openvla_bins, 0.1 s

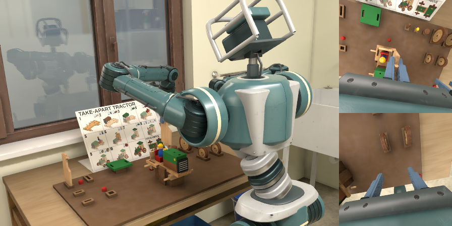R 219 82 1549, 4 97 25, 81 -18 56, 62. L -24 29 1450, -10 90 43, 81 -17 56, 7. Base. Camera 640, -4 -97 -25

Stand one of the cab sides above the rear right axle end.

128 128 128 128 128 128 145 129 138 131 128 128 128 1 128 128 128
